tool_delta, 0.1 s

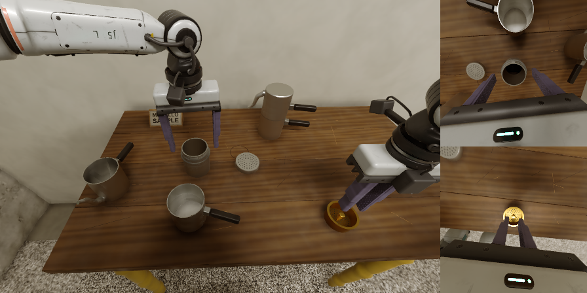R 288 385 193, 0 100 0, 100 0 0, 26. L -68 361 350, 0 100 0, -99 0 -13, 102. Base. Camera 467, 0 73 69, 100 0 0

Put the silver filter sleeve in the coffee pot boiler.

R500500500 L500500515500500500500 B500500500
